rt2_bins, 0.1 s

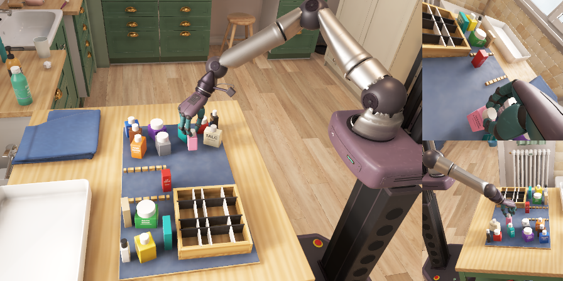R 558 -245 110, 0 0 -100, 84 55 0, 17, tips 15 31 124, 24 63 125, 6 63 125, -9 40 61, -21 40 55. Base. Camera 707 745 872, -17 -76 -63, -98 17 6

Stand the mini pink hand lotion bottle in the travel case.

0 123 142 135 128 128 126 251 128 129 127 128 127 128 128 127 128 128 128 128 128 128 128 128 128 128
